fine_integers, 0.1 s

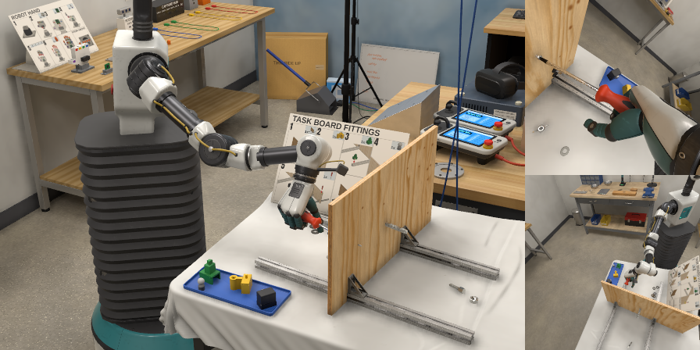R 432 -658 867, 11 10 -99, -68 -72 -14, 0, tips 53 18 120, 18 27 89, 5 35 69, -11 35 63, -24 37 53. Base. Camera 180 -2319 1853, 8 90 -44, 99 -11 -3
43178,-65761,86740,-28005,11083,-954,0,5266,1833,11999,1793,2686,8933,534,3496,6852,-1059,3488,6250,-2432,3683,5288,0,0,0

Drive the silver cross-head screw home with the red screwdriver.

43801,-65228,86997,-26373,11014,-1514,48,5218,1792,12022,1783,2640,8924,577,3615,6481,-895,3736,5545,-2260,3780,5308,-2,6,4
